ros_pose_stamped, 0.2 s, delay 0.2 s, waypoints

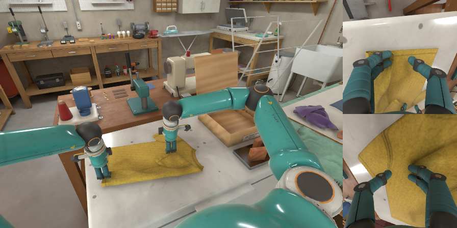R 558 -105 883, 34 -7 -94, -92 17 -35, 35, tips 0 -26 146, 12 25 147, -12 25 146. L 536 167 883, 33 -6 -94, 93 -16 33, 35, tips 0 26 145, 12 -25 146, -12 -25 147. Base. Camera -8 133 1424, 77 -35 -53, -41 -91 0
right_pose: {position: {x: 0.5578, y: -0.1050, z: 0.8834}, orientation: {x: -0.628, y: 0.758, z: -0.138, w: 0.109}}
right_gripper: {position: 0.0347}
right_thumb: {thumb_x: 0.0000, thumb_y: -0.0265, thumb_z: 0.1457}
right_index: {index_x: 0.0115, index_y: 0.0252, index_z: 0.1466}
right_middle: {middle_x: -0.0115, middle_y: 0.0254, middle_z: 0.1463}
left_pose: {position: {x: 0.5364, y: 0.1672, z: 0.8827}, orientation: {x: 0.754, y: 0.634, z: 0.108, w: 0.129}}
left_gripper: {position: 0.0347}
left_thumb: {thumb_x: 0.0000, thumb_y: 0.0265, thumb_z: 0.1450}
left_index: {index_x: 0.0115, index_y: -0.0253, index_z: 0.1463}
left_middle: {middle_x: -0.0115, middle_y: -0.0253, middle_z: 0.1465}
base: {forward: 0.0000, left: 0.0000, turn_left: 0.000}

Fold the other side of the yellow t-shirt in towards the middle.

right_pose: {position: {x: 0.5597, y: -0.1059, z: 0.8845}, orientation: {x: -0.628, y: 0.758, z: -0.139, w: 0.110}}
right_gripper: {position: 0.0350}
right_thumb: {thumb_x: 0.0000, thumb_y: -0.0255, thumb_z: 0.1457}
right_index: {index_x: 0.0115, index_y: 0.0253, index_z: 0.1465}
right_middle: {middle_x: -0.0115, middle_y: 0.0255, middle_z: 0.1468}
left_pose: {position: {x: 0.5381, y: 0.1673, z: 0.8832}, orientation: {x: 0.754, y: 0.634, z: 0.109, w: 0.130}}
left_gripper: {position: 0.0325}
left_thumb: {thumb_x: 0.0000, thumb_y: 0.0244, thumb_z: 0.1450}
left_index: {index_x: 0.0115, index_y: -0.0233, index_z: 0.1463}
left_middle: {middle_x: -0.0115, middle_y: -0.0229, middle_z: 0.1465}
base: {forward: -0.0001, left: 0.0000, turn_left: 0.000}
